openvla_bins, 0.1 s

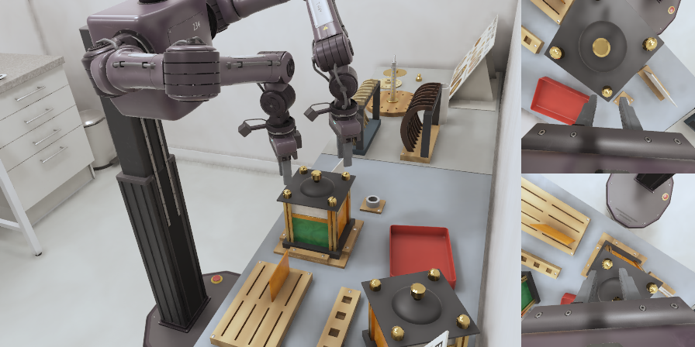R 63 4 1203, 11 84 53, -18 -51 84, 36. L 219 -41 1244, 11 84 52, -18 -50 85, 36. Base. Camera 882, -11 -84 -53

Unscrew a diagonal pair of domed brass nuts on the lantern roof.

129 129 129 128 129 128 83 128 129 129 128 129 129 84 128 128 128
